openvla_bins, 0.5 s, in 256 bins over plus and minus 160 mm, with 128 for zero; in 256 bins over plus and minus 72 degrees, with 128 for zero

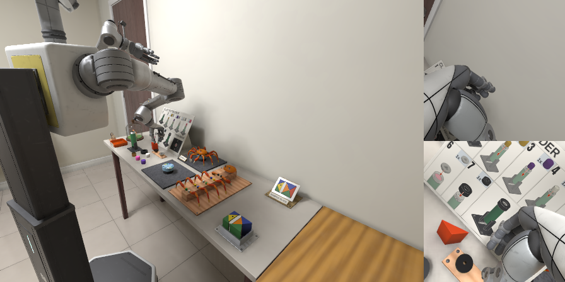R -377 -3 1372, -1 94 33, 56 -27 78, 28, tips 15 28 134, 25 73 135, 7 73 135, -11 43 71. L -324 -488 1125, 95 30 7, 7 4 -100, 104, tips 9 10 133, 25 -112 135, 6 -113 135, -11 -113 131. Base. Camera 570, 2 -94 -35

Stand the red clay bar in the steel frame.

94 127 182 129 113 123 70 128 128 128 128 128 128 128 128 128 128 128 128 128 128 128 128 128 128 255 128 128 128 128 128 128 128 128 128 128 128 128 128 128 128
